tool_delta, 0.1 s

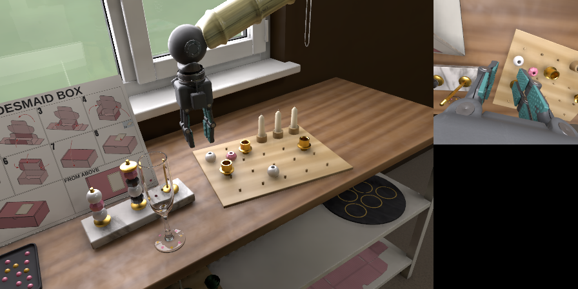R -80 414 751, 0 100 0, 94 0 34, 40. Camera 1286, -4 51 86, 100 8 0

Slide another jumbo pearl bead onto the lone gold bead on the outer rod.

R519524526500500504500
